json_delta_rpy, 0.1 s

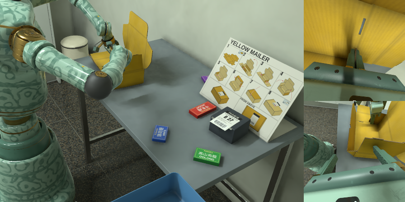R 439 -130 121, 8 72 -69, 93 19 31, 110. L 565 137 17, 29 0 -96, 1 100 0, 2. Base. Camera -31 -1387 864, 40 73 -56, 89 -46 3

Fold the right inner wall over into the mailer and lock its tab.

{"right": {"position": {"x": 0.0, "y": 9.3, "z": -8.6}, "rotation": {"roll": 0.8, "pitch": -3.4, "yaw": -0.4}}, "left": {"grip": 0.00}}
